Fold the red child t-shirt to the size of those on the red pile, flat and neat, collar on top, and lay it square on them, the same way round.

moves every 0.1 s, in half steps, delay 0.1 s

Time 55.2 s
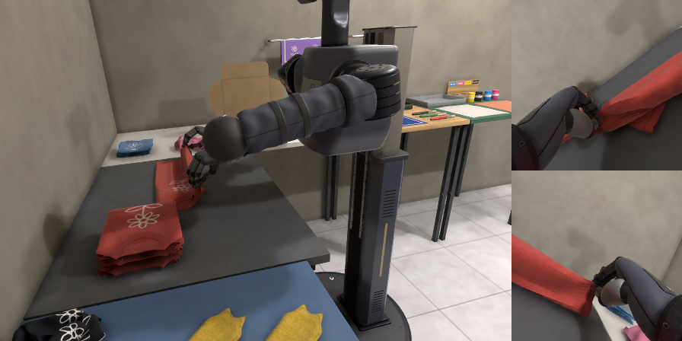C522 R425600562419555478447417486000t519549621i520562627m504551623r487550622l472552609e553586592 L450599472455589488585546523000t515456622i517441625m503443625r487448621l472446609e481548407

R508506502501500496500 L508508502
R508506502501500494500 L508508502
R508506502501500494500 L508508502
R506504501501500494500 L508508502
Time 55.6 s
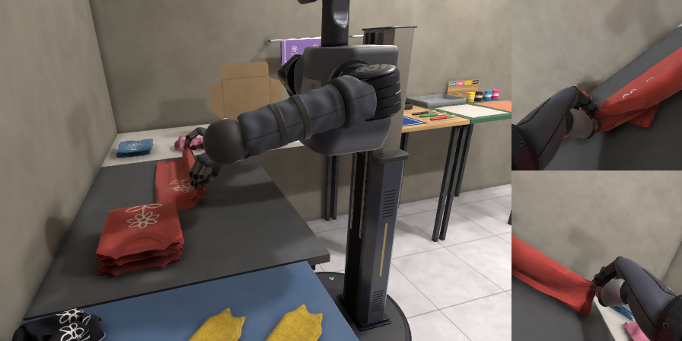C522 R427601562421558479444419485000t519549621i520562627m504551623r487550622l472552609e555585593 L452601472455589488585546523000t515456622i517441625m503443625r487448621l472446609e481550407

R506504501 L508508502
R508506502503500496500 L508508502
R508506502503500495500 L508508502
R508506502501500494500 L510506502
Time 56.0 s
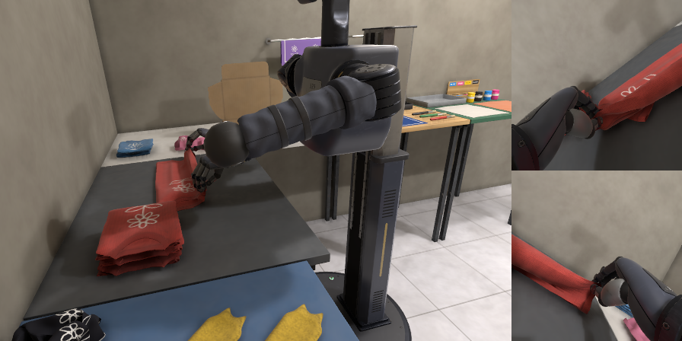C522 R428603563424561480441421484000t519549621i520562627m504551623r487550622l472552609e556583594 L454603473455589488585546523000t515456622i517441625m503443625r487448621l472446609e481551408

R508506502501500496500 L510506502
R508506502501500496500 L508508502
R508506502501500494500 L508508502500500502500
R508506502501500494500 L508506502
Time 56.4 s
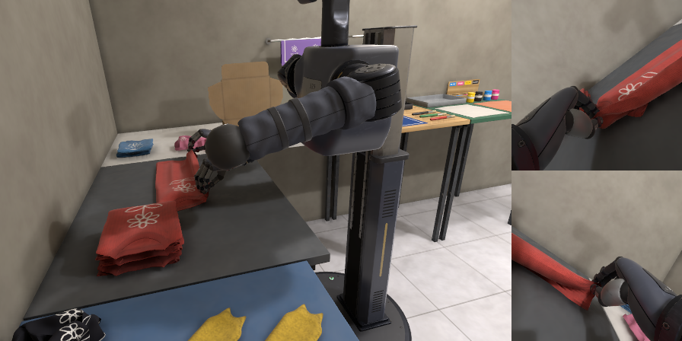C522 R430604563426564480438423483000t519549621i520562627m504551623r487550622l472552609e557581595 L456605473455588488585547523000t515456622i517441625m503443625r487448621l472446609e481553409

R508504502501500496500 L508506502
R508504502501500496500 L510506502e499502506
R508504502501500494500 L510506502e499502506
R507504504 L508506502e499502504
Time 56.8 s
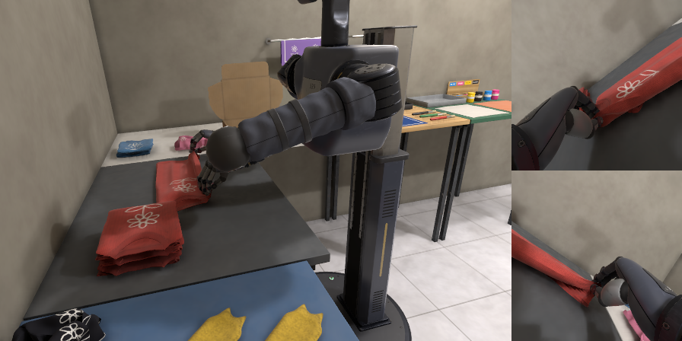C522 R432606564428567481435426483000t519549621i520562627m504551623r487550622l472552609e558579597 L457606474454588488585547523000t515456622i517441625m503443625r487448621l472446609e481554410

R505504503501498496500 L508506502
R506504501501500496500 L508506502
R504502501
hold
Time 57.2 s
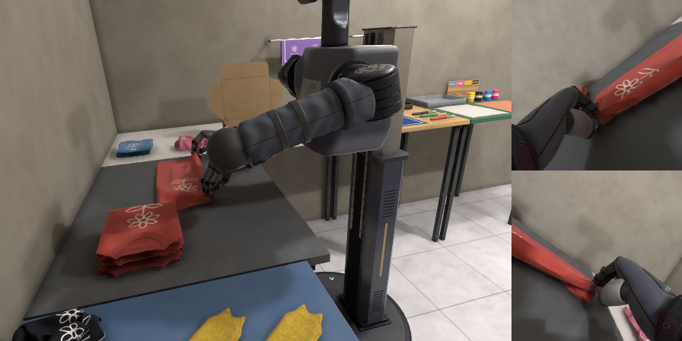C522 R433607564430569481433428482000t519549621i520562627m504551623r487550622l472552609e558578597 L459607474454588488585547523000t515456622i517441625m503443625r487448621l472446609e481555411

hold
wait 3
Lm501512495
Rt501524486i499475490m500495498r500502500l500502500 Lt504473485i503520492m501509496r500499500l500499500
Rt498506496i500487495m500502500r500507500l500507500 Lt502490496i503509497m501502498r500494500l500494500
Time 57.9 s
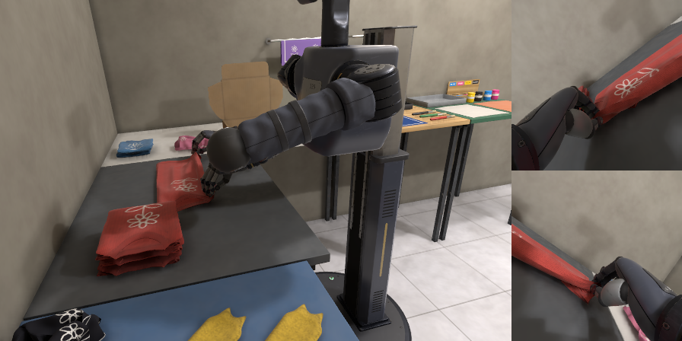C522 R433607564430569481433428482000t520549621i523561627m504551623r487550622l472552609e558578597 L459607474454588488585547523000t516456622i518441625m503443625r487448621l472445609e481555411

Rt495488503i498498498m500509502r500508500l500510500 Lt500509502i502499500m501495500r500491500l501493500
Rt494482504i494502499m500511502r500508499 Lt498513503i500496500m500494500r500491500l500492500
Rt495481504i497502499m500510502r500507500l500507500 Lt498515503i500495500m500494500r500493500l500493500
Lt499509501i500496500m500497500
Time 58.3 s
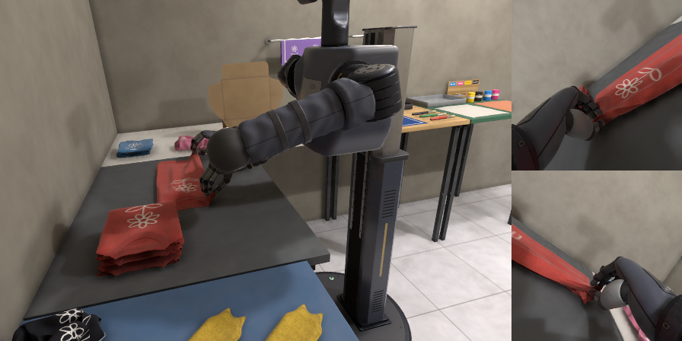C522 R433607564430569481433428482013t515533624i521561625m504562625r487560621l472563609e558578597 L459607474454588488585547523015t515468624i521438625m504437625r487438621l472436609e481555411

Rt500497500i500501500m500501500 Lt500503500i500499500
Ri500501501r500502500 Li500499500r500499500l500499500
Rt501496499i500506500m500505499r500506500l501506500 Lt500506500i500493500m500494500r500493500l500493500
Rt500495500i500506500m500505500r500506500
Rt500496500 Li500495500
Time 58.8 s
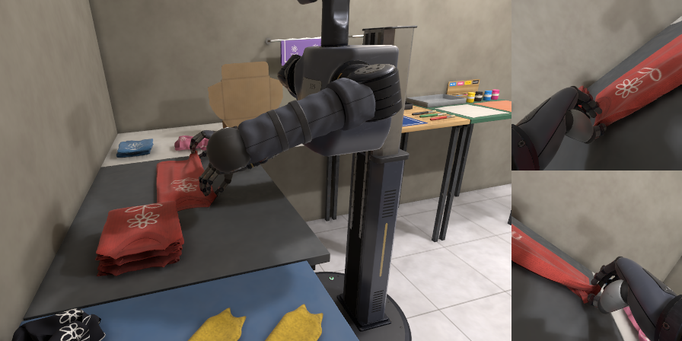C522 R433607564430569481433428482022t515528624i521565626m504566625r487566622l472568609e558578597 L459607474454588488585547523026t515473624i521433625m504433625r487432621l472431609e481555411

hold
hold
Rt500499500i500501500m500501500r500501500l500501500 Lt500501500i500499500m500499500r500499500l500499500
R504496501502498498500t500494500i500506500m500506500r500506500l500506500 L502498498t500504500i500496500m500496500r500496500l500496500
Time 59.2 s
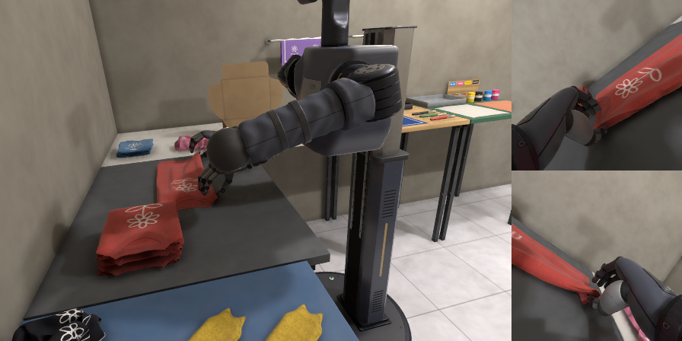C522 R433607564430569481433428482028t515525624i521568626m504568625r487569622l473571609e558578597 L459607474454588488585547523032t515477624i521430625m504430625r487429621l472427609e481555411

R507490504503498496500m500506500 L504494499m500496500
R509486506501500496500 L504490499500500498500e496488499
R509484506 L505488497e493476505
R513482507500500498500 L507482495500502498500e494474501
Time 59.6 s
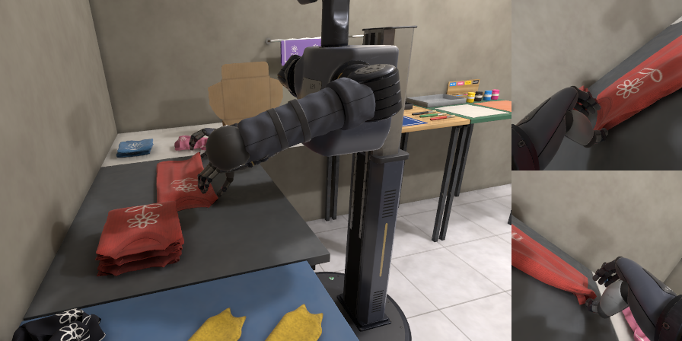C522 R435604565432571482432430481039t515520624i521574626m504574626r487575622l473576609e560574600 L460605474455589488585547523040t515480624i521426625m504426625r487425621l472424609e481552411

R514478509501500496500 L509478494501504496500e498480491
R512472509504500491500 L508472493502506492500e500480480
R507464504505500485500 L506468493501508486500e500472471
R502460500504500480500e485448532 L501464494502510482500e501466464
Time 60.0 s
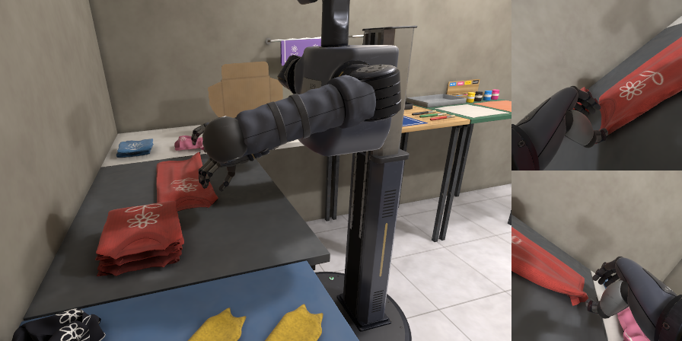C522 R438598567437576483427435479039t515520624i521574626m504574626r487575622l473576609e560565604 L462600472460591491589541520040t515480624i521426625m504426625r487425621l472424609e480547407

R498456500504500480500e479450530 L499462494502512480500e507464457
R497452495506500481500e476452528 L497460495502514480500e507464457
R497452493506500479500e473458523 L497458495502514480500e506464460
R500454492506500479500e472468519 L497458495502512480500
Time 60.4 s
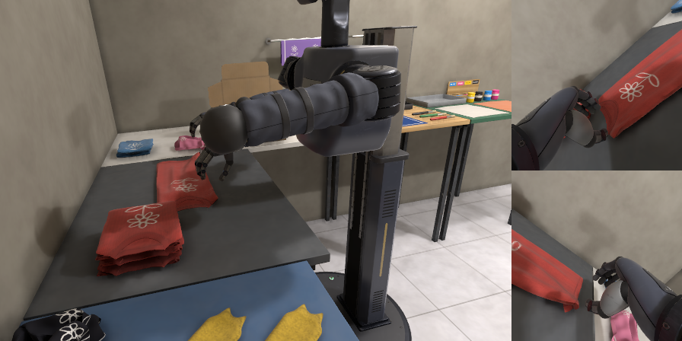C522 R438588567450586487417448477039t515520624i521574626m504574626r487575622l473576609e555555610 L462591471474596495596526511040t515480624i521426625m504426625r487425621l472424609e482539398

R500456492506500481500e473482513 L495462497504510482500
R498460491503500484500e472496508 L493466496503510484500
R498464489503500486500e472506506 L493472496502510488500
R500472490502500488500e473510503 L495476497502506490500
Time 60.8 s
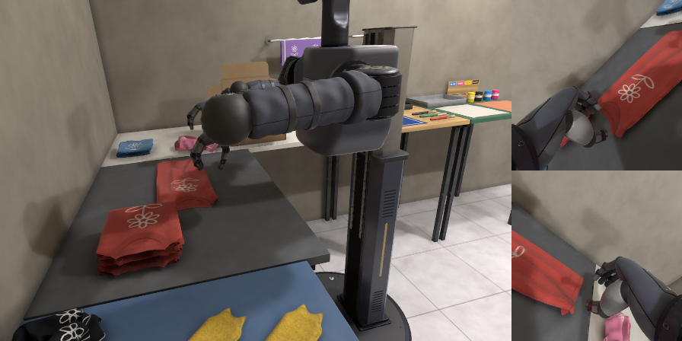C522 R438580565462592489411460476039t515520624i521574626m504574626r487575622l473576609e549553613 L461584471486599499599514503040t515480624i521426625m504426625r487425621l472424609e484533392

R500476492504500493500e477508501 L494480499502504492500
R499482496503500495500e481504502 L496486499501504494500
R499486496501500494500e485504503 L496490499499504494500
R501492496
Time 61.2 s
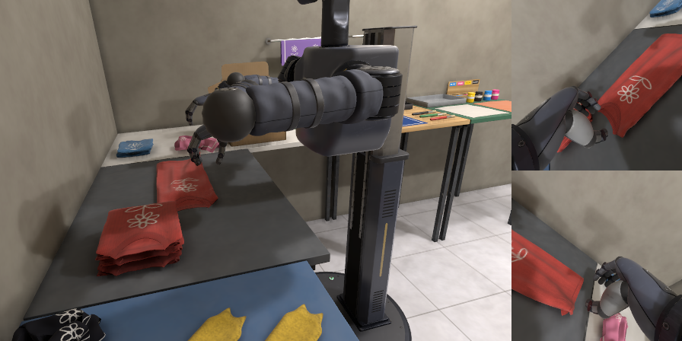C522 R438575563467594491409466475039t515520624i521574626m504574626r487575622l473576609e544554613 L460580471491600500600509500040t515480624i521426625m504426625r487425621l472424609e485531390

L500498500
R500500500
hold
hold
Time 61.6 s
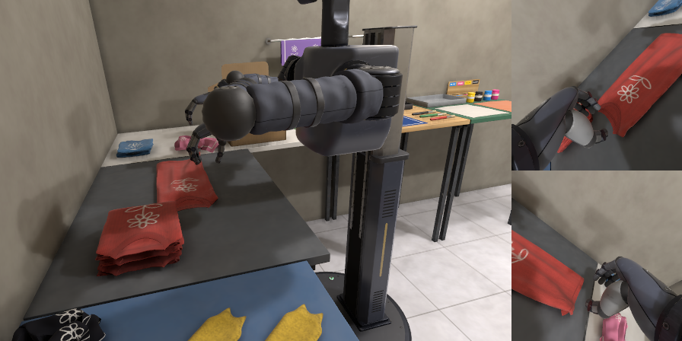C522 R438575563467594491409466475039t515520624i521574626m504574626r487575622l473576609e544554613 L460580471492600500600508500040t515480624i521426625m504426625r487425621l472424609e485531390

hold
R500500498496502499500
R501502496493504496500
R500504492489504496500
R498504489485506495500
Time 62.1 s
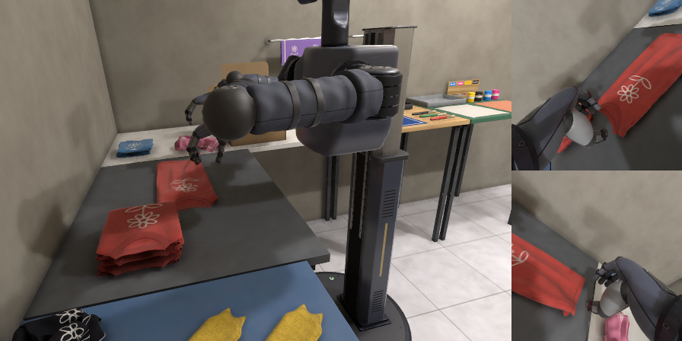C522 R438576562469594487408467479039t515520624i521574626m504574626r487575622l473576609e544555613 L460580471492600500600508500040t515480624i521426625m504426625r487425621l472424609e485531390

R497502487481510492500e490512498
R497504483477512491500e490512498
R496506481474512488500e488510500
R494506478468514485500e488514500
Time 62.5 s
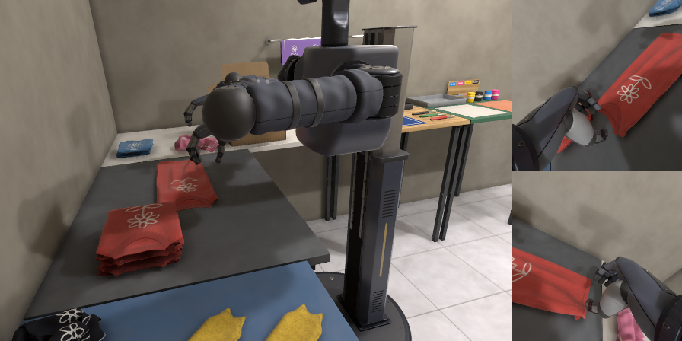C522 R438577558474593473405471492039t515520624i521574626m504574626r487575622l473576609e541557613 L460580471492600500600508500040t515480624i521426625m504426625r487425621l472424609e485531390

R495504474464516484500e484516497
R494504472463516482500e484516497
R494504470461518480500e480516496
R492502468457520479500e480516496
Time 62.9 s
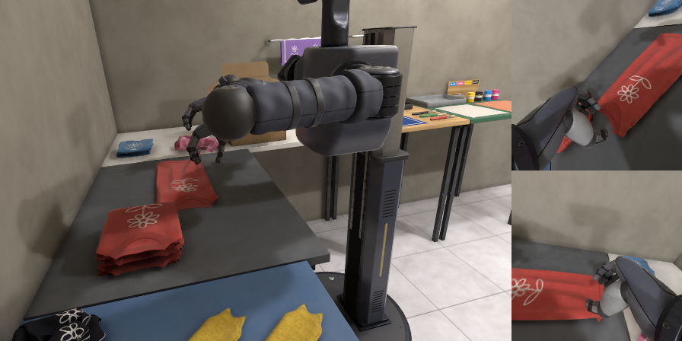C522 R437577551482585450402486511039t515520624i521574626m504574626r487575622l473576609e537560612 L460580471492600500600508500040t515480624i521426625m504426625r487425621l472424609e485531390

R490502467456522477500e478516496
R488502467455524472500e475516495
R489500465454524468500e473516494
R489500463452526466500e471514494
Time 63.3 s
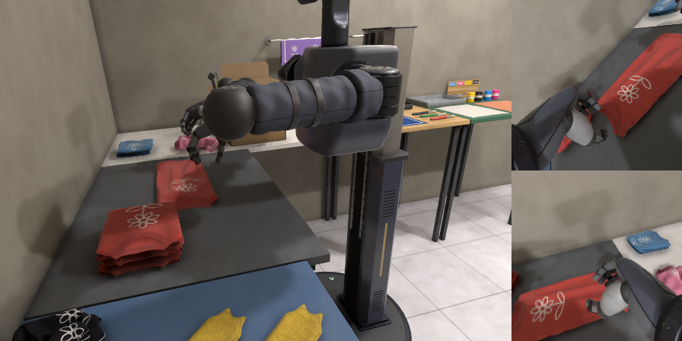C522 R435577542487566426405514529039t515520624i521574626m504574626r487575622l473576609e532564611 L460580471492600500600508500040t515480624i521426625m504426625r487425621l472424609e485531390

R489500463452528464500e471512494
R487500465453528462500e469512493
R485498464453528460500e467512493
R485500464454530456500e465510493
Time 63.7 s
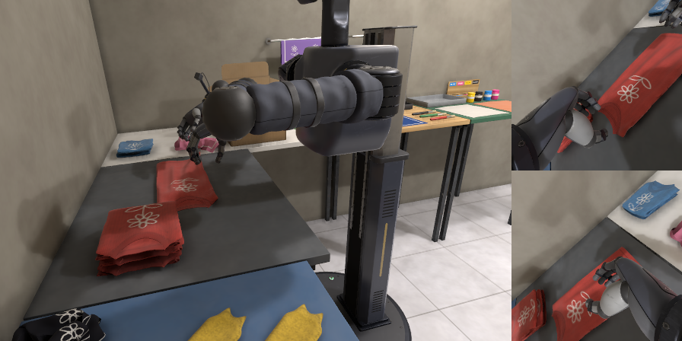C522 R432576533485540409423552536039t515520624i521574626m504574626r487575622l473576609e525567609 L460580471492600500600508500040t515480624i521426625m504426625r487425621l472424609e485531390

R487500467455532452500e465508493
R487502467457532450500e463506492
R487504467460532449500e463502492
R486504470460534445500e463500492
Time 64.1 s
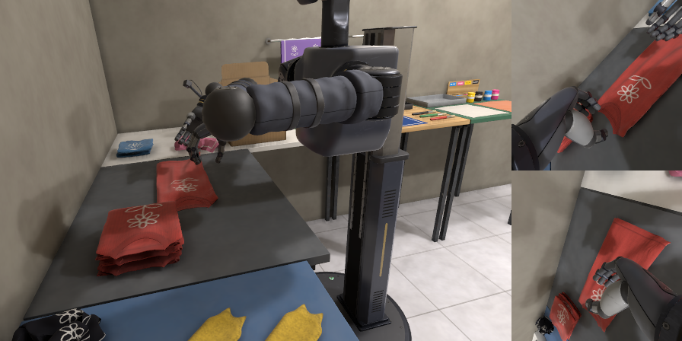C522 R428576526473517405458587527039t515520624i521574626m504574626r487575622l473576609e516568607 L460580471492600500600508500040t515480624i521426625m504426625r487425621l472424609e485531390

R487506473465534444500
R491508474467534442500
R493510476471536441500
R495512476474536439500e463490492
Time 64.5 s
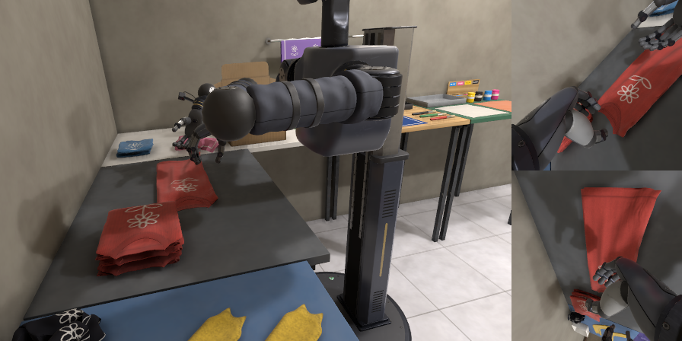C522 R425577520453510412506600508039t515520624i521574626m504574626r487575622l473576609e508568605 L460580471492600500600508500040t515480624i521426625m504426625r487425621l472424609e485531390

R496512479478536440500e464484495
R499512484482538441500e467486493
R503514486484538439500e469486493
R504514489486538440500e469484493
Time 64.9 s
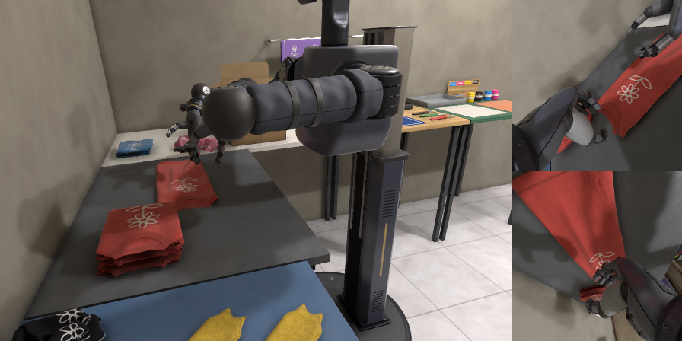C522 R424581516437524426549586486039t515520624i521574626m504574626r487575622l473576609e501564604 L460580471492600500600508500040t515480624i521426625m504426625r487425621l472424609e485531390

R506512491490538441500e469484493
R509512494492540441500e471482494
R511512496495540444500e475480495
R513510499499538447500e477480495
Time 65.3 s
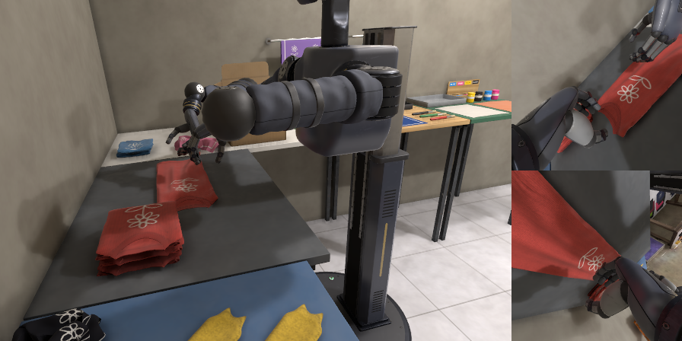C522 R426585516433550444574556462039t515520624i521574626m504574626r487575622l473576609e494560602 L460580471492600500600508500040t515480624i521426625m504426625r487425621l472424609e485531390

R515506499499538447500e477480495
R514506501500540449500e478480496
R516504503504538452500e480480496
R515502505505538454500e482480496
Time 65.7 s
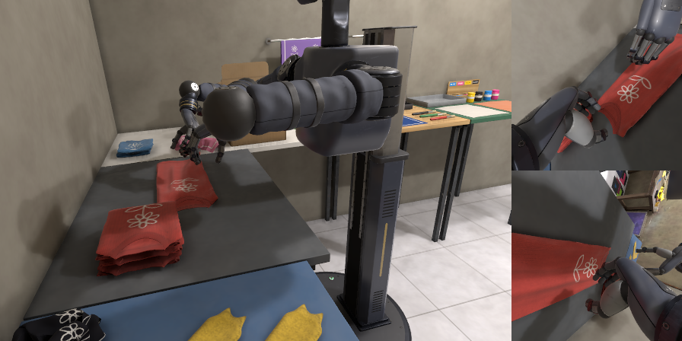C522 R430587517444575464575527440039t515520624i521574626m504574626r487575622l473576609e489556601 L460580471492600500600508500040t515480624i521426625m504426625r487425621l472424609e485531390

R515500507505538456500e486482497
R515498507506536460500e490480500
R515496505506534462500e488482498
R513496505507532465500e488484498
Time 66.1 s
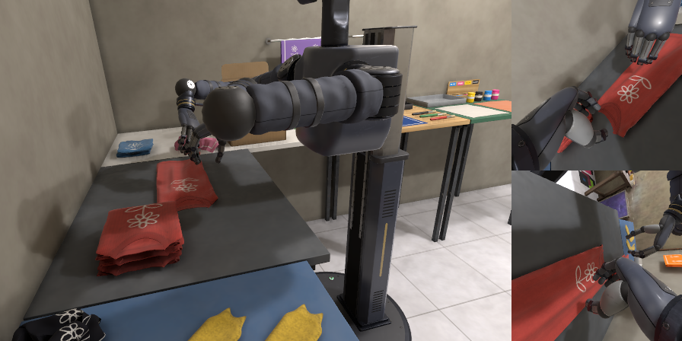C522 R434587519463591481561509422039t515520624i521574626m504574626r487575622l473576609e487552601 L460580471492600500600508500040t515480624i521426625m504426625r487425621l472424609e485531390

R513494507507530469500e490482498
R511494506506528471500e494482501
R511494504508526473500e492486498
R509494504507522477500e494488499
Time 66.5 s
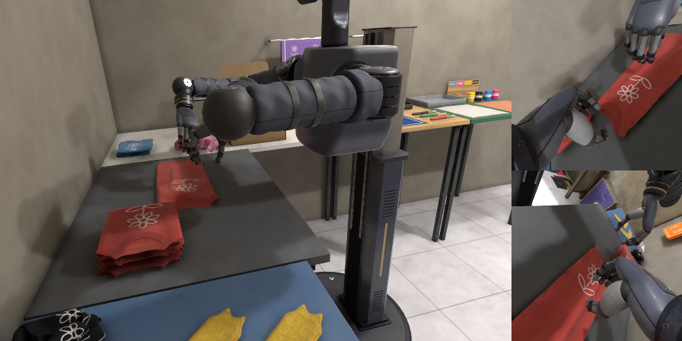C522 R437586521482598493544501410039t515520624i521574626m504574626r487575622l473576609e485548601 L460580471492600500600508500040t515480624i521426625m504426625r487425621l472424609e485531390

R509494504506520479500e498490502
R507494506506518483500e496490499
R505494503503516486500e498494500
R504496503502512488500
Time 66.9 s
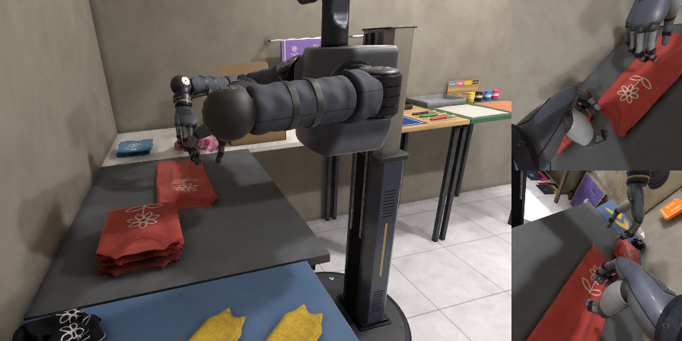C522 R439585522495600498531500405039t515520624i521574626m504574626r487575622l473576609e484546601 L460580471492600500600508500040t515480624i521426625m504426625r487425621l472424609e485531390

R504498503504508491500
R502498500503506495500
hold
hold
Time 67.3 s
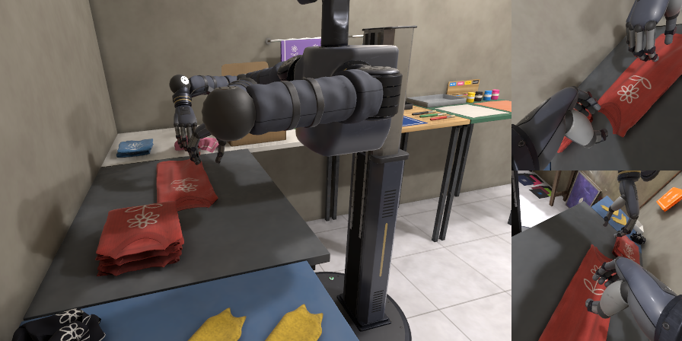C522 R439585522500600500526500403039t515520624i521574626m504574626r487575622l473576609e484546600 L460580471492600500600508500040t515480624i521426625m504426625r487425621l472424609e485531390

Rt500498500i500501500m500501500r500501500l500502500 L496500501500504500500t500501500i500499500m500499500r500499500l500499500
R500502498t500490500i500510500m500510500r500510500l500510500 L489500502500506500500t500510500i500491500m500490500r500491500l500490500
R500504498t500482500i500517500m500518500r500516500l500513499 L487500503500506500500t500518500i500483500m500482500r500484500l501487500
R500504498r500515500l500511499 L485500503500508500500r500485500l501489499
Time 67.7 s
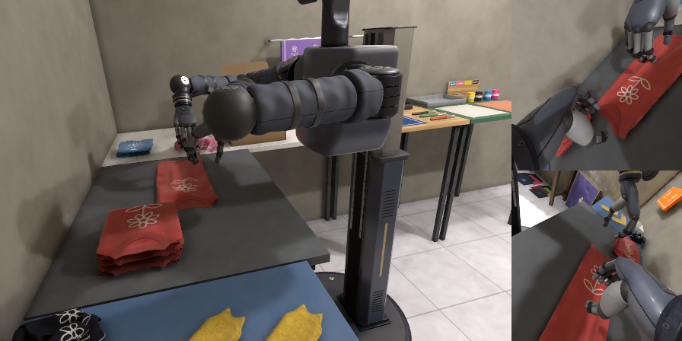C522 R440585522500600500526500403057t515511624i521583626m504583626r487584622l473586609e484546600 L458580471492600500600508497057t515489625i521417626m504417625r487417622l472414609e485531389

R503504496 L483502505500510500500i500491500
R503504496 L482502507500512500500l500496499
R501506496l500502499 L480502508500514498500
R501508496l500503499 L476502509500514498500
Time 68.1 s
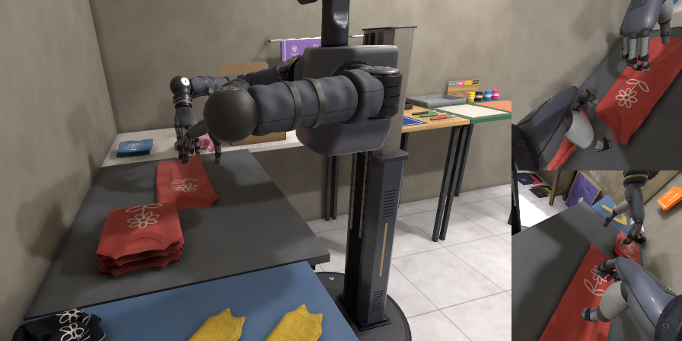C522 R440586521500600500526500403075t515501624i521591626m504592626r487592622l473591608e484547600 L454580473493600501599507487076t515499624i521408626m504408625r487408622l473410609e486531388

R501508496l500502499 L471502510500518500500
R501510494 L467504512498520500500
R503510495 L464506515498522500500
R503512495l500499501 L463508519500526500500
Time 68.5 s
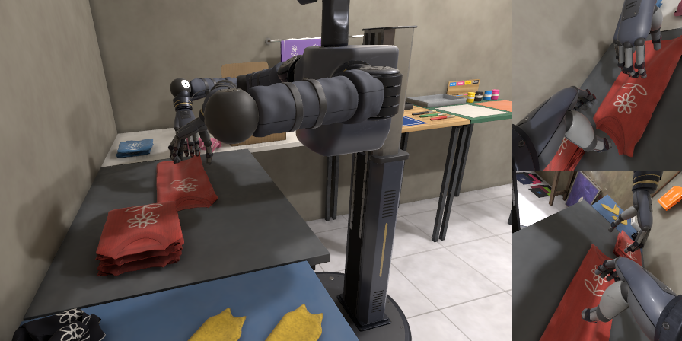C522 R440588520500600500526500403075t515501624i521591626m504592626r487592622l472593607e484547600 L447581476494600501596506472076t515499624i521408626m504408625r487408622l473408608e486532388

R501514494 L461508520500528500500
R501514494l500499500 L459508522500528498500
R501514494l500501500 L458510526498530498500e490496516
R503514495e502498502 L459512528498534498500
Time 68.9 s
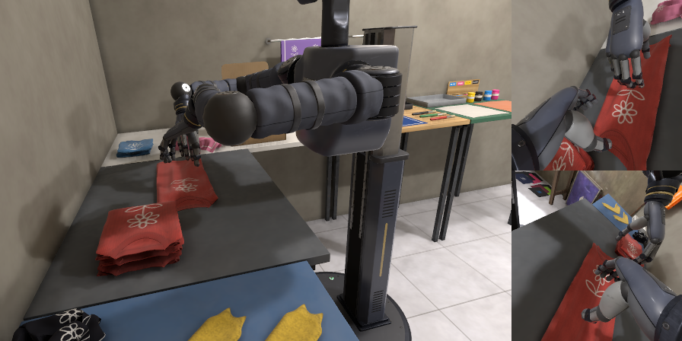C522 R440592519500600500526500403075t515501624i521591626m504592626r487592622l472592608e483549599 L438584481495600501587505452076t515499624i521408626m504408625r487408622l473408608e485532390

R503514496 L459512532500534500500
R501514496 L460514535500534500500
R501518494 L462516537498536500500
R501518496 L461516541498536500500
